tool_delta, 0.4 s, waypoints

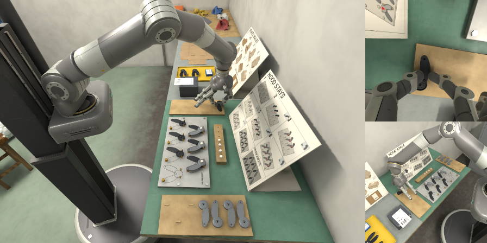R 161 645 825, -2 100 0, -100 -2 -3, 8, tips 0 -17 176, 30 124 157, 0 15 178, -30 123 159. Base. Camera 1485, -4 68 73, 100 6 0

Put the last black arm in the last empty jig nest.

R500499505500500500499t500500500i500500500m500500500r500502498 B500500499
